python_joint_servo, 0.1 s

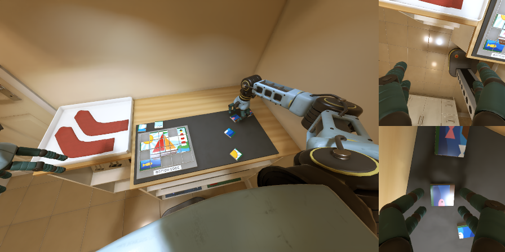R joints 52 66 -67 72 -101 74 -5, 478 -478 45, 0 0 -100, -98 -18 1, 57, tips 19 -37 131, 19 37 131, -19 37 132, -19 -37 131. L joints 94 85 -79 126 -81 102 -48, 362 330 282, 0 0 -100, 0 -100 0, 112, tips 19 66 131, 19 -66 131, -19 -66 131, -19 66 131. Torso joints 761. Base. Camera 120 -27 631, 54 -21 -82, -37 -93 0
right.servo_j([0.914, 1.147, -1.173, 1.261, -1.758, 1.297, -0.091])
right.gripper.move(0.057)
right.move_thumb(0.019, -0.037, 0.131)
right.move_index(0.019, 0.037, 0.131)
right.move_middle(-0.019, 0.037, 0.132)
right.move_ring(-0.019, -0.037, 0.131)
left.servo_j([1.634, 1.488, -1.378, 2.201, -1.414, 1.774, -0.841])
left.gripper.move(0.112)
left.move_thumb(0.019, 0.066, 0.131)
left.move_index(0.019, -0.066, 0.131)
left.move_middle(-0.019, -0.066, 0.131)
left.move_ring(-0.019, 0.066, 0.131)
torso.move(0.761)
base.move(0.000, 0.000, 0.000)

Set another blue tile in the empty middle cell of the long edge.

right.servo_j([0.907, 1.141, -1.175, 1.250, -1.759, 1.286, -0.097])
right.gripper.move(0.051)
right.move_thumb(0.019, -0.032, 0.131)
right.move_index(0.019, 0.032, 0.131)
right.move_middle(-0.019, 0.032, 0.132)
right.move_ring(-0.019, -0.032, 0.131)
